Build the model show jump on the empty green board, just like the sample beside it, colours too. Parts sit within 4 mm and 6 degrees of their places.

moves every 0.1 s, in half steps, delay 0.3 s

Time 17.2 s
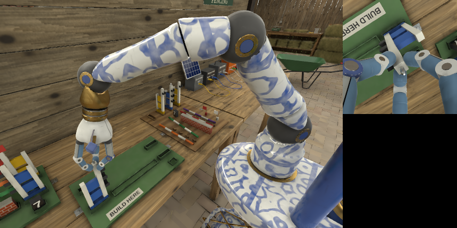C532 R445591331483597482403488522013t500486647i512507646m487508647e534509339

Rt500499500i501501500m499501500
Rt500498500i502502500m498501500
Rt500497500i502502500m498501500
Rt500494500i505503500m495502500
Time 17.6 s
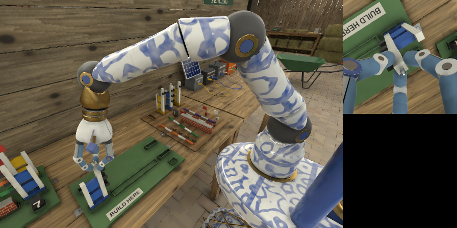C532 R445592331484597482403488523015t500485647i513507647m486509648e534509339

Rt500490500i509505500m491504499
Rt500486500i513508500m488507499
Rt500484499i515509500m486508499
Rt500489500
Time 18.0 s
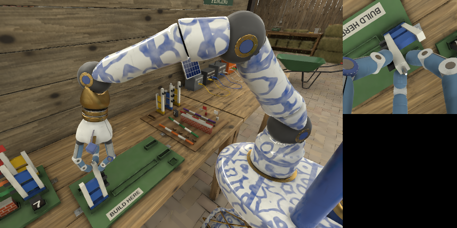C532 R445592331484597482403488522023t500480647i516509646m483510647e534509339

hold
Rt500498500
hold
R501498501
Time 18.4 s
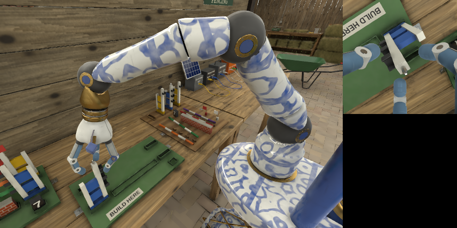C532 R445592331483597482403488522055t500464647i531518647m469518646e534509339

R501482501
R501462501
R504452504
R511454512e517484501
R530466532e531474507
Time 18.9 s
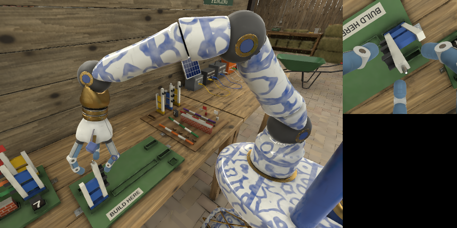C532 R445590331483597482403488523058t500463647i532519647m468519646e534509339

R550482554
R562500573499504499500
R564512580500510497500
R561518583503518492500
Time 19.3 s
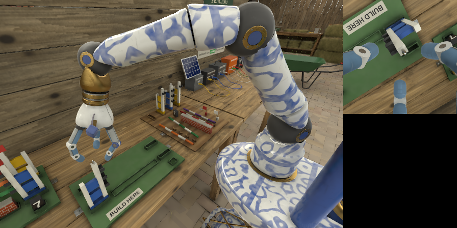C532 R449581335483597482403487523058t500463647i532519647m468519646e539505340

R559522584505526487500
R556526587503532486500
R553528587502534487500
R552528588505534487500
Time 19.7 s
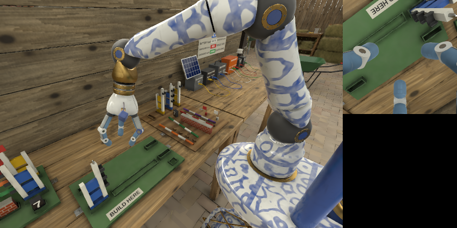C532 R463583351484597483405489530058t500463647i532519647m468519646e549498346

R549528588506534489500
R548528589506534489500e494504508
R546530591506532489500
R543530591506532489500
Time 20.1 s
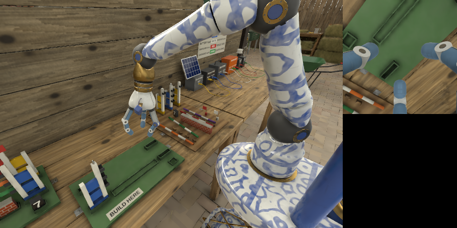C532 R475589370489599489415497553058t500463647i532519647m468519646e552496350

R540530593507534490500
R539530595507534493500
R538528593507530493500
R536528595506520495500
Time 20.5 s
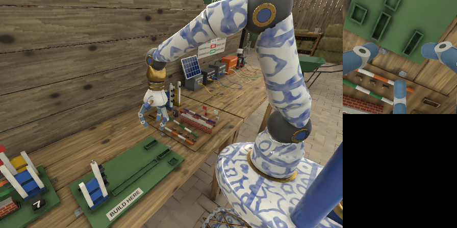C532 R486595390495600494431501572059t500463647i532519647m468519646e550497353

R533528597503510497500
R533526600
R532526599e476526550
R529524599e475530553
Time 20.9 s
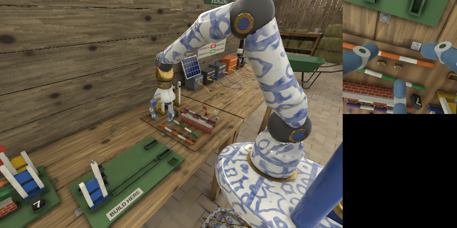C532 R495602410499600499448501585059t500463647i532519647m468519646e545501360

R527524600
R526522601
R525522600
R523520596
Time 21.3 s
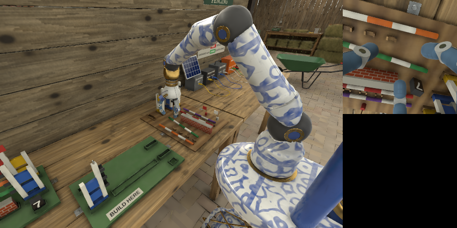C532 R502607432500600499449501586059t500463647i532519647m468519646e539507372

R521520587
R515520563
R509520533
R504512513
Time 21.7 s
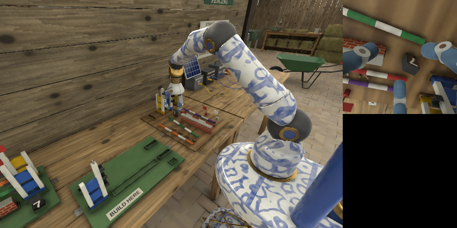C532 R508612454500600499449501586059t500463647i532519647m468519646e537516387

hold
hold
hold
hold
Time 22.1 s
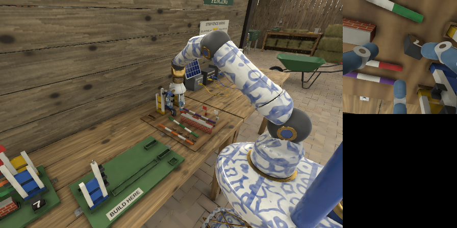C532 R511616463500600499449501586059t500463647i532519647m468519646e537521394

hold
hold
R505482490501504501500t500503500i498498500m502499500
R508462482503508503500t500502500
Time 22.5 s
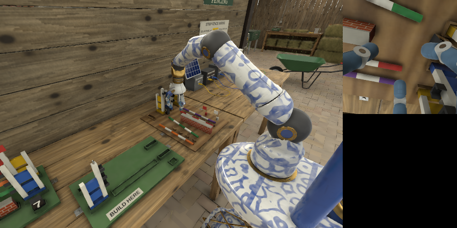C532 R510616463500600499449500586059t500463647i532519647m468519646e537521394

R509446478504518504500t500506499i493496499m507496499
R509438481505528506500t500501500i499500500m500500501
R503434486505532509500t500504499i496498499m504498499e517464460
R496432493504532510500t500500501i501501500m499500500
